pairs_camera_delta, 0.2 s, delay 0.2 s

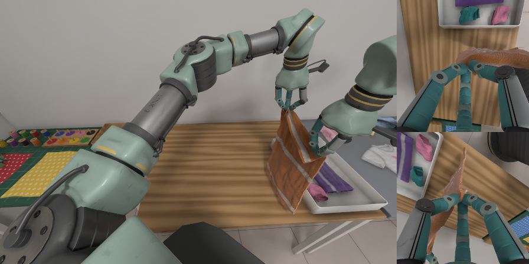R 332 48 409, -1 71 70, -100 3 -4, 1, tips 0 -15 147, 7 2 149, -4 2 149. L 322 -100 542, 28 64 72, 54 51 -67, 4, tips 0 19 146, 3 2 147, -7 2 149. Base. Head 37 39. Camera 1439, 0 -77 -63

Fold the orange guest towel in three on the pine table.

R: position x=+0 y=-1 z=+0 rotation rx=-0.1 ry=+0.1 rz=+0.0 grip=+20 thumb thumb_x=+0 thumb_y=+19 thumb_z=-10 index index_x=-28 index_y=-14 index_z=-21 middle middle_x=+26 middle_y=-14 middle_z=-21 | L: position x=+1 y=-1 z=+0 rotation rx=+0.3 ry=+0.3 rz=+0.1 grip=+16 thumb thumb_x=+0 thumb_y=-17 thumb_z=-9 index index_x=-24 index_y=+11 index_z=-19 middle middle_x=+29 middle_y=+11 middle_z=-21 | base forward=+0 left=+0 turn_left=+0.0 | head pan=-0.1 tilt=+0.0
